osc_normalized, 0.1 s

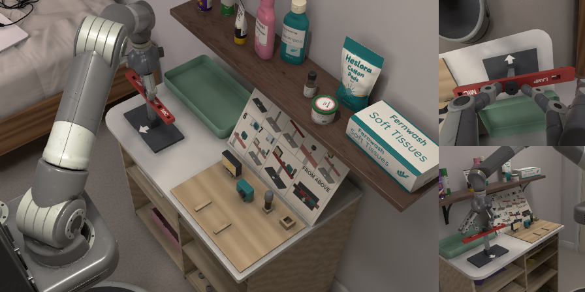R 521 446 186, 0 0 -100, 23 97 0, 37, tips 0 -32 176, 30 124 157, 0 29 178, -30 125 157. Camera 8 -733 1371, 36 54 -76, 83 -56 0

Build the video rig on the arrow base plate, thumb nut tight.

[0.000, 0.000, 0.000, 0.000, 0.000, 0.000, 0.61, 0.000, 0.013, 0.000, 0.000, 0.000, 0.000, 0.000, -0.016, 0.000, 0.000, 0.000, 0.000]
